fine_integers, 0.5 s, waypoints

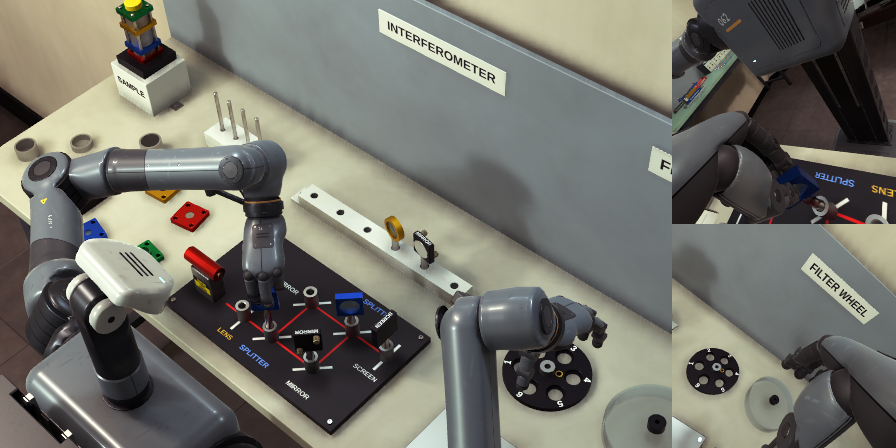R 479 -372 1179, 0 0 -100, 100 0 0, 96, tips 17 -13 122, 29 106 123, 6 107 125, -18 107 121. L 385 133 999, -3 -1 -100, 69 72 -3, 6, tips 16 -35 123, 24 -57 125, 6 -58 124, -13 -42 57. Base. Camera -306 -864 2424, 45 52 -73, 70 -71 -8
47905,-37214,117863,-22209,-22207,6,9600,1684,-1271,12193,2906,10598,12349,560,10701,12461,-1797,10680,12108,38470,13326,99865,-11649,-28916,390,555,1634,-3549,12309,2441,-5729,12479,560,-5778,12414,-1349,-4210,5663,0,0,0

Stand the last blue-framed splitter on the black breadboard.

47851,-37266,117927,-22202,-22197,65,9600,1684,-1266,12195,2906,10597,12349,560,10700,12461,-1797,10679,12108,38501,13301,98552,-11655,-28928,371,0,2171,-6877,10643,2241,-3731,11581,560,-4191,11542,-1325,-4131,5707,9,0,11
